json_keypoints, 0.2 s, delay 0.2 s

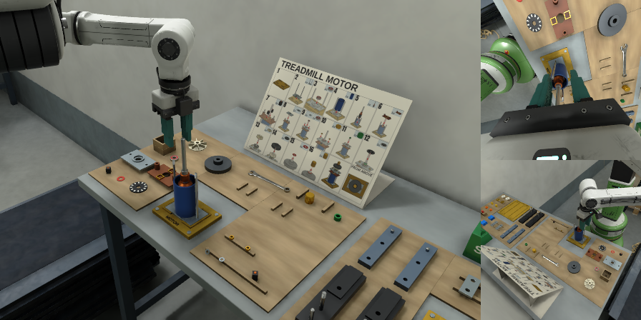R 646 53 189, 0 0 -100, 99 -16 0, 37. Base. Camera 112 -620 686, 63 56 -55, 68 -73 3
{"arm": {"points": [646.0, 52.9, 308.8, 617.2, 57.8, 189.0, 673.9, 48.8, 188.7]}, "base": [0.0, 0.0, 0.000]}

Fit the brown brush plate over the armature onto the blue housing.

{"arm": {"points": [672.5, 108.4, 211.7, 626.4, 110.5, 91.8, 718.2, 107.0, 91.6]}, "base": [0.1, 0.0, 0.000]}
